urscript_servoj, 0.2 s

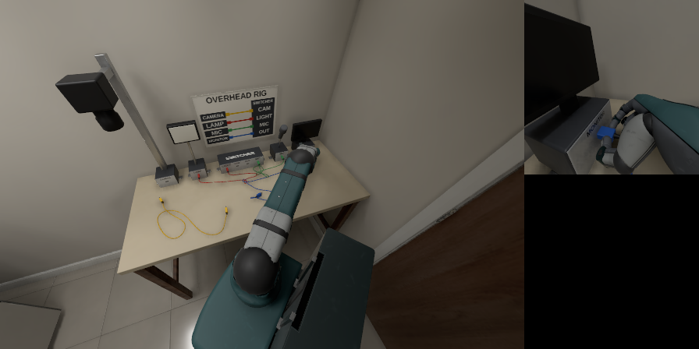R joints 84 72 60 -12 60, 186 -812 894, 58 -48 -66, -61 -79 4, 8, tips 19 30 108, 19 59 110, 6 45 62. Torso joints 677. Base. Head -59 47. Camera -19 106 1629, 36 -59 -73, -86 -52 0
servoj([1.4613, 1.2649, 1.0446, -0.2075, 1.0472])
rq_move(235)
set_thumb([0.019, 0.030, 0.108])
set_index([0.019, 0.059, 0.110])
set_middle([0.006, 0.045, 0.062])
set_torso([0.677])
set_base([0.000, 0.000, 0.0000])
set_head([-1.0269, 0.8138])

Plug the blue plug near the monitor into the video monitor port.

servoj([1.4635, 1.2697, 1.0336, -0.2013, 1.0455])
rq_move(223)
set_thumb([0.019, 0.026, 0.109])
set_index([0.018, 0.063, 0.110])
set_base([0.000, 0.000, 0.0001])
